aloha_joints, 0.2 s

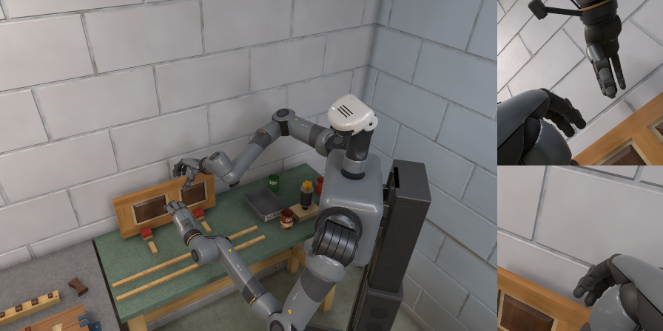R joints 74 57 -81 112 24 -83 127, 672 -122 282, 47 11 -87, 72 -63 31, 50, tips 17 14 124, 27 79 124, 6 80 124, -16 80 121. L joints 14 23 -33 103 17 -4 10, 636 9 217, 67 -53 -52, -40 32 -86, 62, tips 17 -7 123, 27 -85 125, 6 -86 125, -16 -86 121. Torso joints 718. Base. Camera 112 945 1180, 21 -79 -58, -97 -26 0
[0.239, 0.403, -0.571, 1.792, 0.290, -0.075, 0.179, 0.65, 0.017, -0.007, 0.123, 0.027, -0.085, 0.125, 0.006, -0.086, 0.125, -0.016, -0.086, 0.121, 1.286, 0.995, -1.417, 1.948, 0.414, -1.446, 2.222, 0.52, 0.017, 0.014, 0.124, 0.027, 0.079, 0.124, 0.006, 0.080, 0.124, -0.016, 0.080, 0.121, 0.718, 0.000, 0.000, 0.000]

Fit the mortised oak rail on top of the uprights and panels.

done
